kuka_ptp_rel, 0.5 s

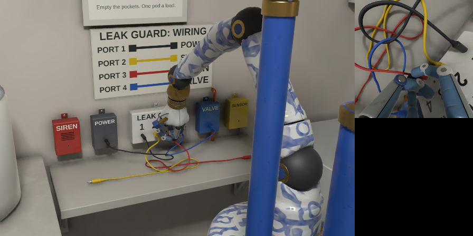R joints -17 25 3 104 -10 36 22, 554 153 61, 28 2 -96, 96 8 28, 14, tips 0 29 103, 7 -1 130, -9 -1 130. Torso joints 469. Camera -657 500 613, 90 -27 -35, -29 -96 1

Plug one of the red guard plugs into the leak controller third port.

PTP_REL {A1 0.02, A2 0.86, A3 -0.02, A4 -3.06, A5 0.26, A6 2.94, A7 0.01}
GRIP(12.9)
